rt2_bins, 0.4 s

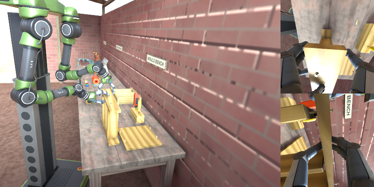R 407 77 268, 92 40 2, 0 -6 100, 11, tips 0 -14 144, 12 14 146, -12 14 146. L 373 192 255, 0 0 -100, 92 38 0, 94, tips 0 56 145, 12 -55 146, -12 -56 146. Base. Camera 699 -1208 745, -3 95 -31, 100 6 8

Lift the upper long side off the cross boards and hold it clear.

0 128 128 128 128 128 128 255 128 128 128 128 128 128 128 128 128 125 127 142 128 128 128 64 128 128 128 128 128 128 128 128 128 128 128 128
